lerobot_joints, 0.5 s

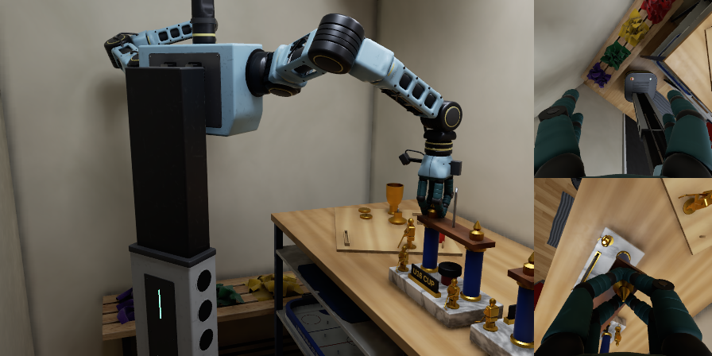R joints 67 135 -101 108 -81 59 157, 120 -610 185, 0 0 -100, 99 -14 0, 0, tips 20 -3 130, 19 4 130, -19 5 130, -19 -1 130. L joints 116 66 -90 122 -68 105 -32, 369 240 420, 0 0 -100, 0 -100 0, 112, tips 19 66 131, 19 -66 131, -19 -66 131, -19 66 131. Torso joints 865. Base. Camera -1031 -885 534, 82 52 -23, 54 -84 -1
{"right_j1.pos": 66.9, "right_j2.pos": 135.3, "right_j3.pos": -100.8, "right_j4.pos": 108.2, "right_j5.pos": -81.5, "right_j6.pos": 59.3, "right_j7.pos": 156.7, "right_grip.pos": 0, "right_thumb_x.pos": 19.5, "right_thumb_y.pos": -3.4, "right_thumb_z.pos": 130.0, "right_index_x.pos": 18.6, "right_index_y.pos": 3.6, "right_index_z.pos": 130.2, "right_middle_x.pos": -18.6, "right_middle_y.pos": 4.7, "right_middle_z.pos": 130.5, "right_ring_x.pos": -18.6, "right_ring_y.pos": -1.2, "right_ring_z.pos": 129.8, "left_j1.pos": 116.1, "left_j2.pos": 66.3, "left_j3.pos": -89.8, "left_j4.pos": 121.7, "left_j5.pos": -67.9, "left_j6.pos": 104.6, "left_j7.pos": -31.6, "left_grip.pos": 100, "left_thumb_x.pos": 18.6, "left_thumb_y.pos": 66.1, "left_thumb_z.pos": 131.0, "left_index_x.pos": 18.6, "left_index_y.pos": -66.1, "left_index_z.pos": 131.1, "left_middle_x.pos": -18.6, "left_middle_y.pos": -66.1, "left_middle_z.pos": 131.1, "left_ring_x.pos": -18.6, "left_ring_y.pos": 66.1, "left_ring_z.pos": 131.0, "t1.pos": 864.9, "forward.pos": 0.0, "left.pos": 0.0, "turn_left.pos": 0.0}

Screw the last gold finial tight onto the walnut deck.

{"right_j1.pos": 67.5, "right_j2.pos": 135.1, "right_j3.pos": -100.8, "right_j4.pos": 108.0, "right_j5.pos": -81.7, "right_j6.pos": 60.0, "right_j7.pos": 161.4, "right_grip.pos": 18, "right_thumb_x.pos": 18.3, "right_thumb_y.pos": -17.7, "right_thumb_z.pos": 131.6, "right_index_x.pos": 18.6, "right_index_y.pos": 19.2, "right_index_z.pos": 131.2, "right_middle_x.pos": -18.6, "right_middle_y.pos": 17.7, "right_middle_z.pos": 131.3, "right_ring_x.pos": -18.6, "right_ring_y.pos": -19.8, "right_ring_z.pos": 131.1, "left_j1.pos": 116.2, "left_j2.pos": 66.3, "left_j3.pos": -89.8, "left_j4.pos": 121.6, "left_j5.pos": -67.8, "left_j6.pos": 104.7, "left_j7.pos": -31.6, "left_grip.pos": 100, "left_thumb_x.pos": 18.6, "left_thumb_y.pos": 66.1, "left_thumb_z.pos": 131.0, "left_index_x.pos": 18.6, "left_index_y.pos": -66.1, "left_index_z.pos": 131.1, "left_middle_x.pos": -18.6, "left_middle_y.pos": -66.1, "left_middle_z.pos": 131.1, "left_ring_x.pos": -18.6, "left_ring_y.pos": 66.1, "left_ring_z.pos": 131.0, "t1.pos": 864.4, "forward.pos": 0.1, "left.pos": 0.0, "turn_left.pos": 0.0}
